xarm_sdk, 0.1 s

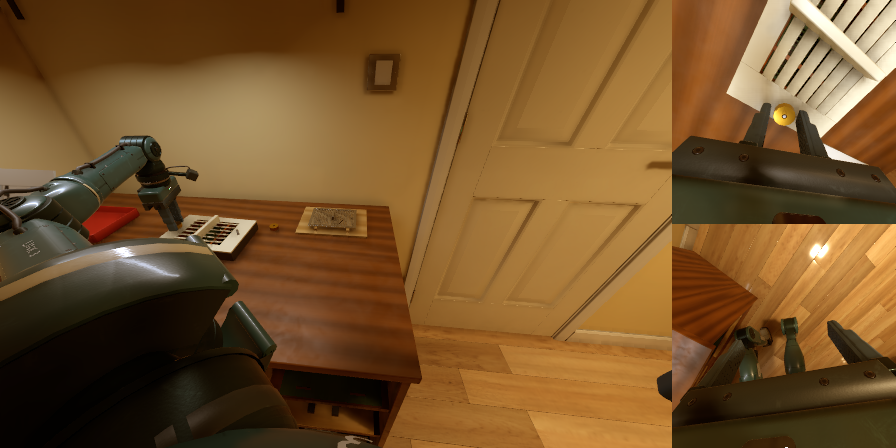R 384 -163 167, 0 0 -100, 0 -100 0, 110. L 146 773 54, -1 0 -100, -55 -84 1, 35. Base. Head 45 34. Camera 92 63 414, 59 59 -56, 71 -71 0
right.set_servo_cartesian([383.8, -162.5, 167.5, -179.9, 0.0, -0.1])
right.set_gripper_position(850)
left.set_servo_cartesian([145.6, 772.8, 54.1, 179.7, 0.3, -33.2])
left.set_gripper_position(270)
base.move(0.0, 0.0, 0.0)
head.move(44.9, 34.1)

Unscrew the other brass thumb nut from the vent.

right.set_servo_cartesian([383.8, -162.5, 167.2, -180.0, 0.0, -0.1])
left.set_servo_cartesian([145.6, 772.7, 54.1, 179.7, 0.3, -63.2])
base.move(-0.1, 0.1, 0.0)
